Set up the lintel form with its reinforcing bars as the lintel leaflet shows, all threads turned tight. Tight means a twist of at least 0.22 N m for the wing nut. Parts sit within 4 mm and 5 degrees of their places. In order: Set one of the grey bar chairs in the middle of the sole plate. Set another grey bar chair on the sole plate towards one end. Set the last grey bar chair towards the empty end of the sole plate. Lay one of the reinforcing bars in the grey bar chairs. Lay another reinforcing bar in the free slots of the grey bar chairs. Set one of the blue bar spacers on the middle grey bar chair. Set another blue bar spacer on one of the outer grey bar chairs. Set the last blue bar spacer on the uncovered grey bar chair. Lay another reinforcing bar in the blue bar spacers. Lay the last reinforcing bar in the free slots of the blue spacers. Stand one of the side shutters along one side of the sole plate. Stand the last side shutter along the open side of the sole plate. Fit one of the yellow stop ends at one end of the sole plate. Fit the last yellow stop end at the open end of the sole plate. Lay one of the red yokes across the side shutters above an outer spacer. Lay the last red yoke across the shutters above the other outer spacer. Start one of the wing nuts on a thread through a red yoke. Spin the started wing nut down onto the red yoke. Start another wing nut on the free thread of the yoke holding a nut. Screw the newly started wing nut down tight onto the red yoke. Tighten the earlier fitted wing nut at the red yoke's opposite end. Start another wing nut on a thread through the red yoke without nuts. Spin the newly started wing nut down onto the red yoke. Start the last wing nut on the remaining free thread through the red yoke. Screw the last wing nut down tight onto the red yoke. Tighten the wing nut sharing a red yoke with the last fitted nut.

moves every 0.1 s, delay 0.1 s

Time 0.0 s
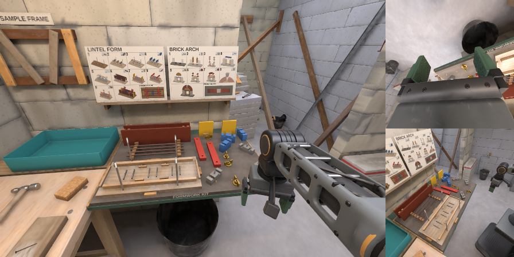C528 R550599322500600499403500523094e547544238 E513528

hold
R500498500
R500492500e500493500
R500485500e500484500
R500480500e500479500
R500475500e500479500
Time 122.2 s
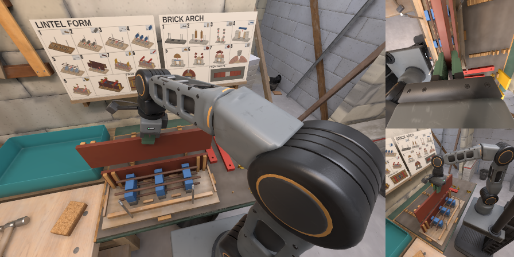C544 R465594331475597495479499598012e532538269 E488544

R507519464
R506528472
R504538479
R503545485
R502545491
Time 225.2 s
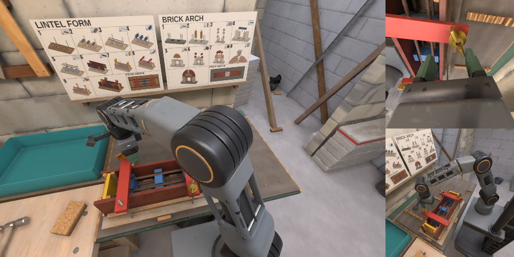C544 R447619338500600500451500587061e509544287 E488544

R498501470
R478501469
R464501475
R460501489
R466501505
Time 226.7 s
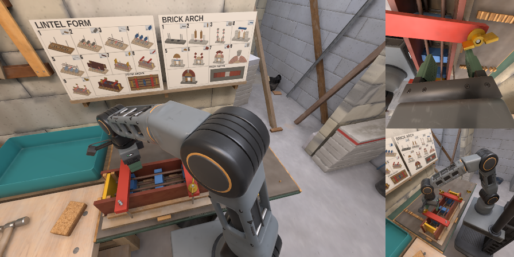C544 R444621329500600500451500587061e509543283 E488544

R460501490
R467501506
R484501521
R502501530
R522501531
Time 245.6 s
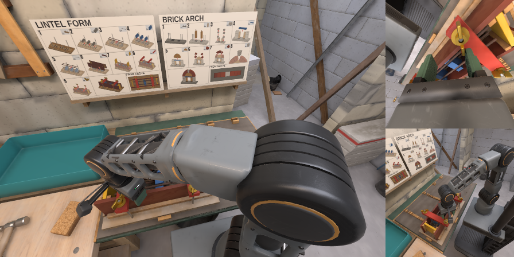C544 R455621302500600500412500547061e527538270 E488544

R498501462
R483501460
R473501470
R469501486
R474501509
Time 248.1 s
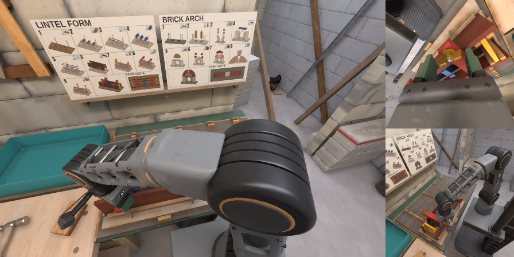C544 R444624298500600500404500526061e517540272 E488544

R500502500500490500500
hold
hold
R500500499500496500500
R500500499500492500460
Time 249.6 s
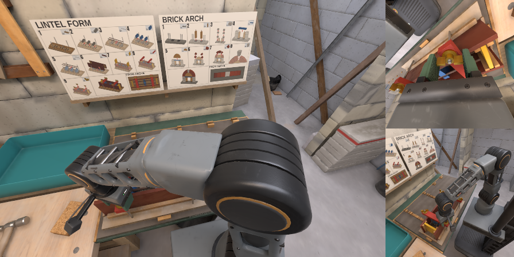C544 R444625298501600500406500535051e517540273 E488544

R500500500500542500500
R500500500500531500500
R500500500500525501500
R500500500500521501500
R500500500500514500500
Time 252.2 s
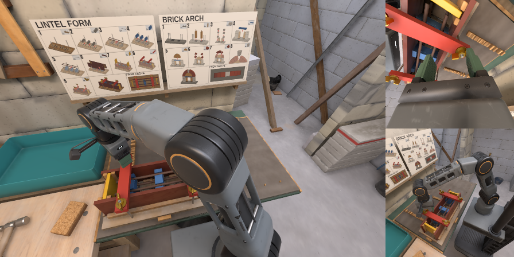C544 R436616334500600500422500563065e505546286 E488544

R496509515501494500500
R498505505
hold
R500500500
hold
hold
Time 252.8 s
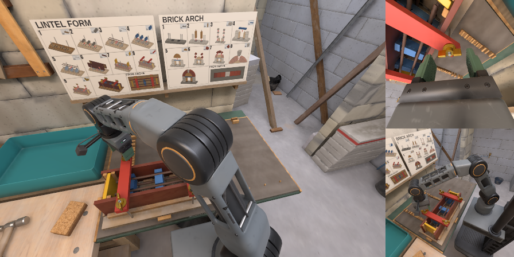C544 R435619341501600501417500556065e501549291 E488544

hold
R501506500499501500500
R501512500499503500500
R500515501499505500500
R500513500500504500460
R500508500500502500460
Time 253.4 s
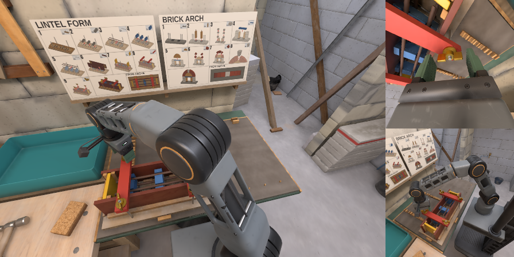C544 R435624341501600500420501560065e500550292 E488544

R500503500500501500460
R500500500500500500460
R500500500500500500460
R500500500500500500490
R500500500500502500490
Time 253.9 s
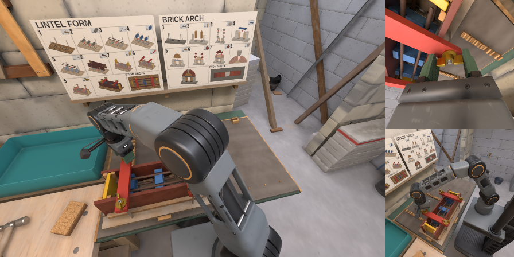C544 R435625341501600500421501561051e499550292 E488544

R500500500500514500490
R500500500500526500500
R500500500500529500500
R500500500500527500500
R500500500500524500500
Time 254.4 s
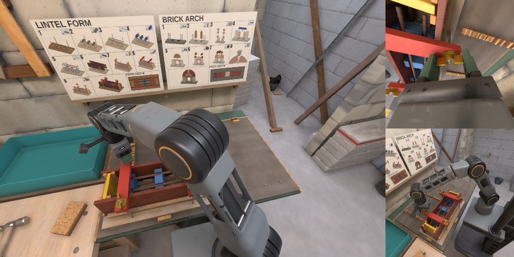C544 R435625341501600500443501582051e499550292 E488544

R500500500500521500500
R500500500500514500500
hold
hold
R500500500500502500511
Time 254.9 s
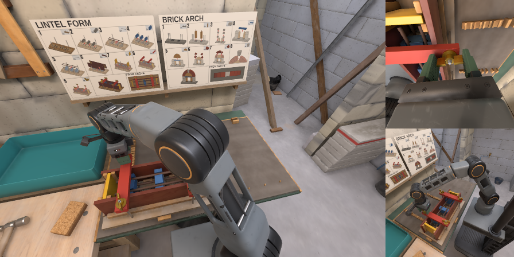C544 R435625341501600500467501595051e499550292 E488544

hold
hold
hold
hold
hold
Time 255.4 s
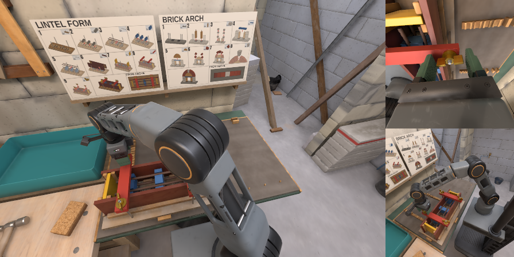C544 R435625341501600500469501595062e500550292 E488544

R500490500
R499480499
R492469495
R484463490500500500532
R475460485
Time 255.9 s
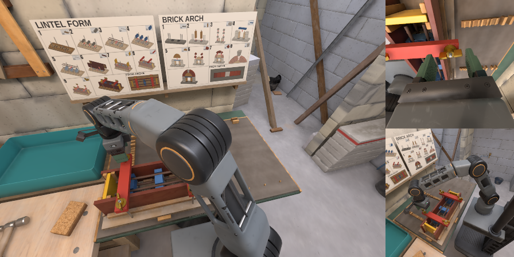C544 R433617340500600500469500595062e500549291 E488544

R469461482
R470468482
R474475484
R482486489
R489497494
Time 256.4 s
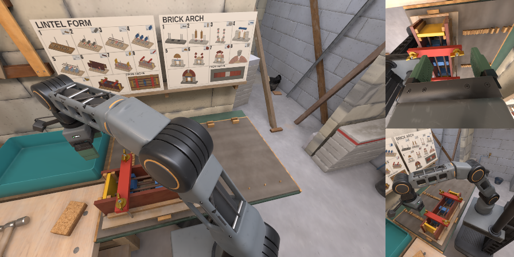C544 R419598331501600500469500595086e492554290 E488544

R495501497
hold
R500500500
hold
hold
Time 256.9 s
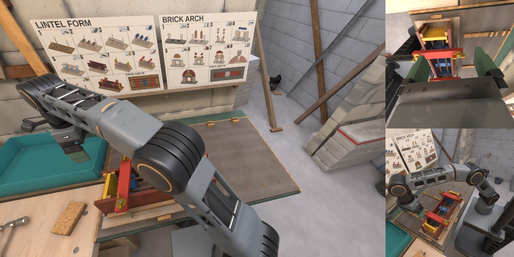C544 R416597329501600500469500595094e490555290 E488544

hold
hold
hold
hold
hold
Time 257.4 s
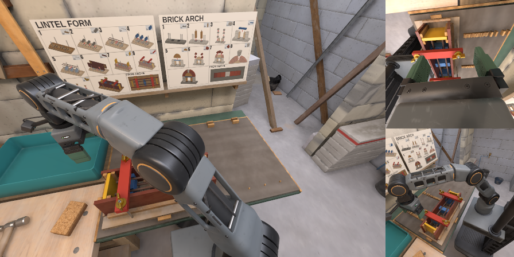C544 R416597329501600500469500595094e490555290 E488544

hold
hold
hold
hold
hold
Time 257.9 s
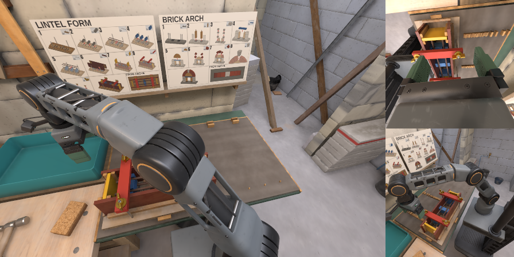C544 R416597329501600500469500595094e490555290 E488544

done
